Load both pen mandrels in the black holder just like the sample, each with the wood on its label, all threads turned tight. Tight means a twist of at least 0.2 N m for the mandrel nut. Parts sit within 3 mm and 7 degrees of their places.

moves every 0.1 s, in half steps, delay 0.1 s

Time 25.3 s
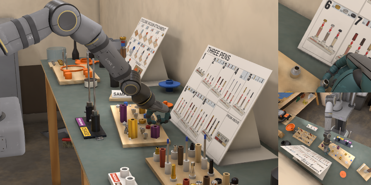C517 R520641620494595532598500518005t514526590i515550592m505537558e450545565

R479396495500490500500
R461396492500478500500
R446406489500466500500
R433416487500456500500
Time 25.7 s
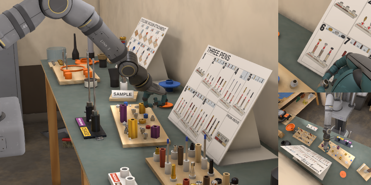C517 R514624619492595532596499527005t514526590i515550592m505537557e445530560

R428420488500452500500
R425420488500450500500
R423422487500450500500
R424422486502450501500e467456435
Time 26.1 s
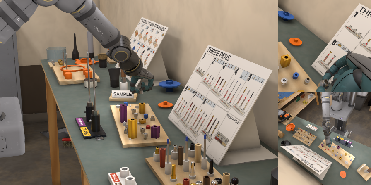C517 R503612617485595529587499549005t514526590i515550592m505537557e443522549

R424424486502450501500
R425424488502450501500
R425424488502450501500
R425424488502450501500
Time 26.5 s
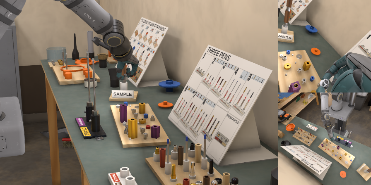C517 R491600615478595524570498571005t514526590i515550592m505537557e437515540

R425422488502450501500
R426426490502452501500
R431430490500454500500
R441440490500460500500
